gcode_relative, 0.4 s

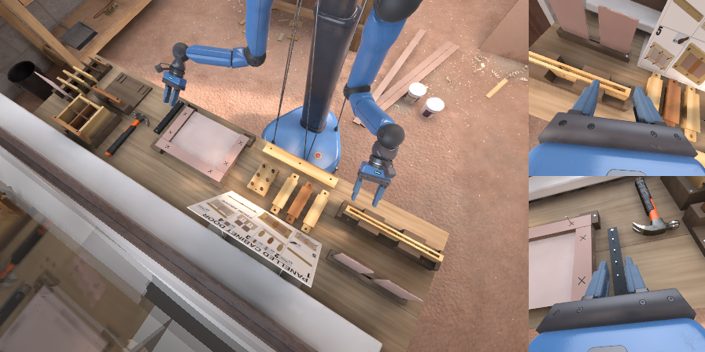R 456 -520 848, 79 -1 -61, -1 -100 0, 30. L 471 420 927, 75 16 -64, 21 -98 0, 60. Base. Camera 797 289 1739, -26 -24 -93, -52 85 -7

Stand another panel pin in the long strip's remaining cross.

T1 G91 G1 X0.3 Y1.5 Z-23.6 A0.0 B0.0 C0.5 S18.1
